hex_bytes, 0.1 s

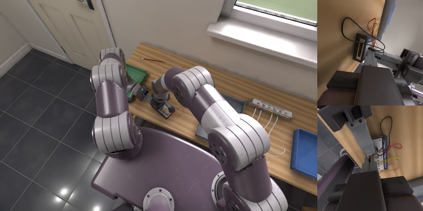R 8 786 367, -1 100 1, 68 0 73, 5. L -17 802 393, 78 31 -54, 28 -95 -15, 0. Camera 845, 0 90 43, 100 0 0

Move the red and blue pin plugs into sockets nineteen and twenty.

80280080A800800800FFF800800800800800800FFF
